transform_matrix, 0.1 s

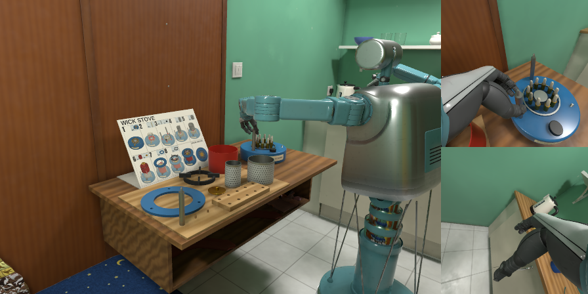R 423 -521 284, 0 0 -100, 88 -48 0, 96, tips 15 -12 123, 21 106 124, 4 106 125. L 575 255 166, -6 -57 -82, -100 4 4, 33, tips 15 -23 124, 21 -71 125, 4 -71 125. Base. Camera -561 1283 538, 77 -56 -29, -58 -81 2
right matrix: 0.479 0.878 0.002 0.423 0.878 -0.479 0.000 -0.521 0.001 0.002 -1.000 0.284; gripper: 0.096; thumb: 0.015 -0.012 0.123; index: 0.021 0.106 0.124; middle: 0.004 0.106 0.125
left matrix: -0.013 -0.998 -0.057 0.575 -0.822 0.044 -0.568 0.255 0.569 0.039 -0.821 0.166; gripper: 0.033; thumb: 0.015 -0.023 0.124; index: 0.021 -0.071 0.125; middle: 0.004 -0.071 0.125
base: 0.000 0.000 0.000

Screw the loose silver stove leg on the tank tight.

right matrix: 0.479 0.878 0.001 0.423 0.878 -0.479 0.000 -0.521 0.000 0.001 -1.000 0.283
left matrix: 0.159 -0.982 0.103 0.573 -0.774 -0.189 -0.604 0.255 0.613 0.016 -0.790 0.166; gripper: 0.028; thumb: 0.015 -0.027 0.124; index: 0.021 -0.067 0.125; middle: 0.004 -0.067 0.125
